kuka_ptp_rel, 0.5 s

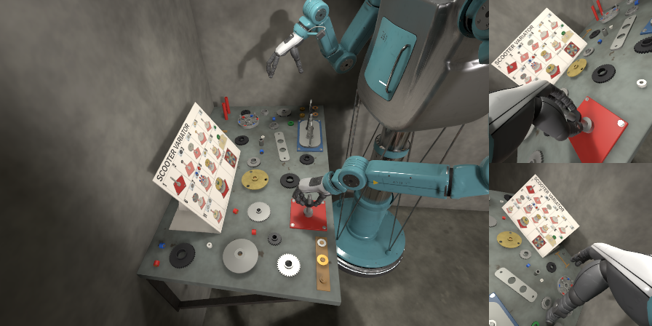R joints 18 11 -16 136 5 -114 21, 394 -183 319, 0 0 -100, 100 0 0, 96, tips 15 -12 123, 21 106 124, 4 106 125. L joints 8 48 -39 99 37 -36 10, 390 256 73, 1 -3 -100, -89 46 -2, 23, tips 15 -27 124, 21 -66 125, 4 -65 125. Torso joints 511. Base. Camera 546 760 757, 5 -73 -69, -99 5 -12

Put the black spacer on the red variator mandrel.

L: PTP_REL {A1 0.90, A2 -3.63, A3 -2.62, A4 -8.53, A5 0.67, A6 5.62, A7 -3.75}
L: GRIP(8.1)
